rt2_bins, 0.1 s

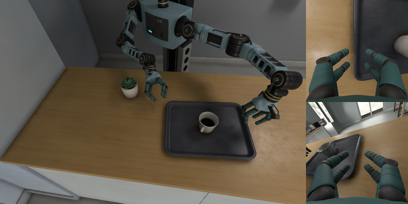R 486 351 79, 50 80 -35, 72 -60 -36, 35, tips 18 -26 131, 19 26 131, -19 26 131, -19 -26 131. L 302 737 61, 18 -11 -98, 61 -76 20, 36, tips 19 26 131, 19 -26 131, -19 -26 131, -19 26 131. Camera 889 745 716, -44 -47 -77, -69 73 -5

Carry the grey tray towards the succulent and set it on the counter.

0 128 128 128 128 128 128 174 128 128 128 128 128 128 128 128 128 128 128 128 129 128 124 128 128 128 173 128 128 128 128 128 128 128 128 128 128 128 128
